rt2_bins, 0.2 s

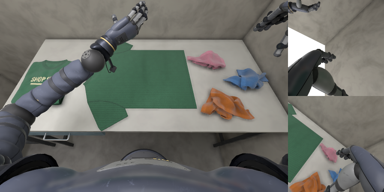R 454 -377 1222, 0 0 -100, 100 0 0, 96, tips 15 -12 123, 21 106 124, 4 106 125, -13 107 122, -28 104 102. L 604 54 1215, 98 -3 22, 7 98 -20, 96, tips 15 12 123, 21 -106 124, 4 -106 125, -13 -107 122, -28 -104 102. Base. Head 0 60. Camera 117 0 1462, 50 0 -87, 0 -100 0

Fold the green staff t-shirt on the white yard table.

0 128 128 128 128 128 128 0 128 128 128 128 128 128 128 128 128 128 128 128 128 128 128 127 163 79 73 204 141 0 128 128 128 128 128 128 128 128 128 128 128 128 128 128 128 128 128 128 128 128
